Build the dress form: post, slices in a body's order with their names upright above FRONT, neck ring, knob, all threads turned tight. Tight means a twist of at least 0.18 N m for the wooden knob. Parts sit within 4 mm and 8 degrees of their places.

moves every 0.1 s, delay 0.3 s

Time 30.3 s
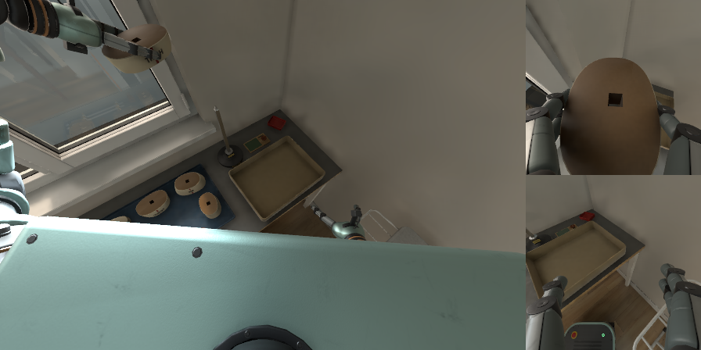C565 R563654289503563577600501495126t500425646i512574647m488574647e560595167 L422562367544564563582500443102t500559646i512438647m488441647e372574273 E504564

hold
B500502496
B500509484
B499520467
B499529452
B499536441
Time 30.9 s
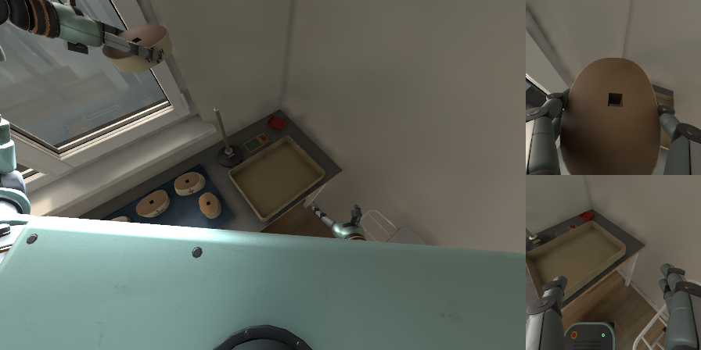C565 R563654289503563577600501495126t500425646i512574647m488574647e560595167 L422561366544564563582500443102t500559646i512438647m488441647e372574274 E504564

B500539434
B500540433
B500536438
B500531447
B500523459
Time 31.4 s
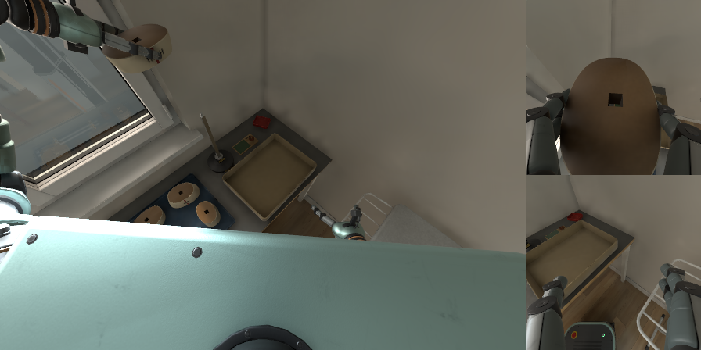C565 R563654289503563577600501495126t500425646i512574647m488574647e561595168 L422561367544564563582500443102t500559646i512438647m488441647e372574274 E504564

B500513476
hold
hold
hold
hold
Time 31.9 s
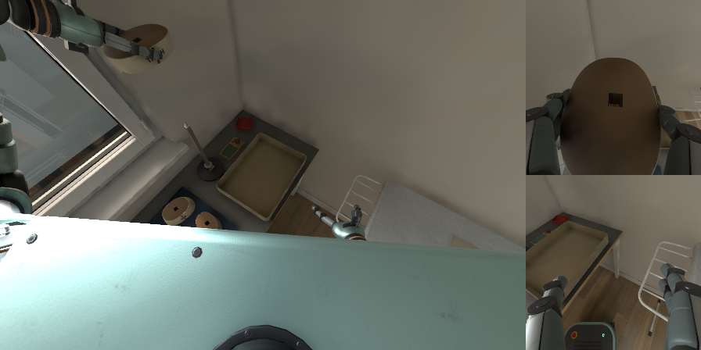C565 R564654289503563577600501495126t500425646i512574647m488574647e562595167 L423562366544564563582500443102t500559646i512438647m488441647e373575274 E504564

hold
L497500499
hold
hold
hold
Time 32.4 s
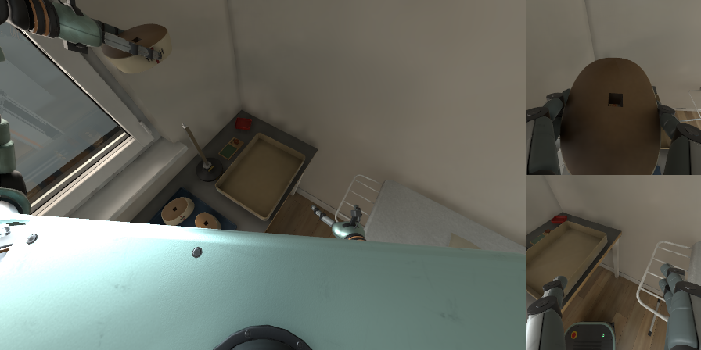C565 R563654289503563577600501495126t500425646i512574647m488574647e560595167 L422561366544564563582500443102t500559646i512438647m488441647e371574274 E504564

L503504498
L502511498
L501522498
L500531497
L501541497
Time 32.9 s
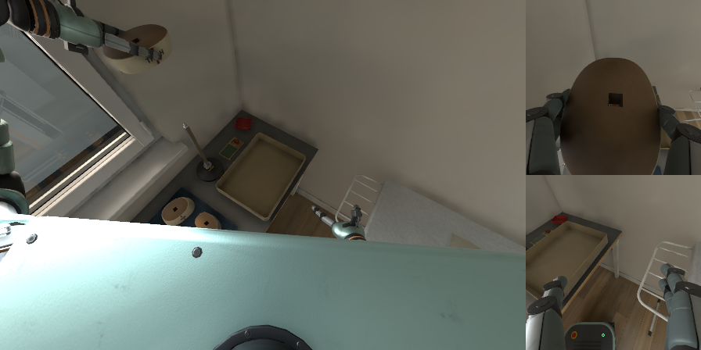C565 R563654289503563577600501495126t500425646i512574647m488574647e560595167 L422562366544564563582500443102t500559646i512438647m488441647e371574273 E504564

L503546497
L503549497
L503550497
L502549498
L502549498
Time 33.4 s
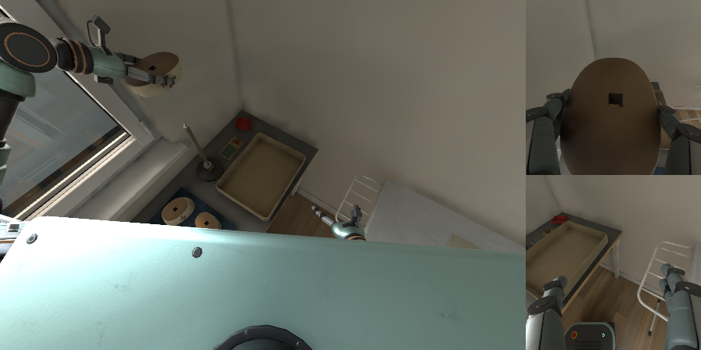C565 R563654289503563577600501495126t500425646i512574647m488574647e561595167 L423581366544564563582500443102t500559646i512438647m488441647e367573262 E504564

L502543498
L502536497
L502526498500500501500
L501514498
L501507498
